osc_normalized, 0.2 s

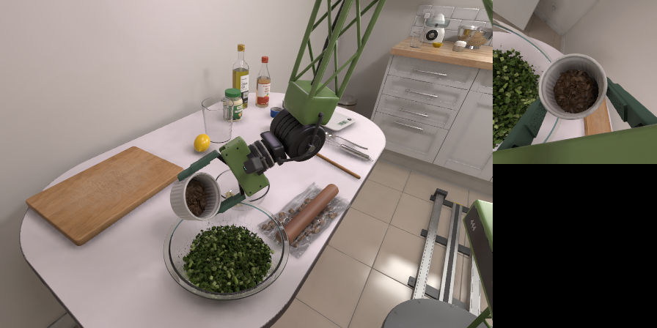R 784 259 168, 64 63 -44, 54 4 84, 91. Base. Camera 530 617 545, 31 -76 -57, -92 -40 3

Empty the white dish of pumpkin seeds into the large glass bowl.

[-0.010, 0.023, 0.012, -0.077, -0.204, 0.083, -0.57, 0.000, 0.000, 0.000]
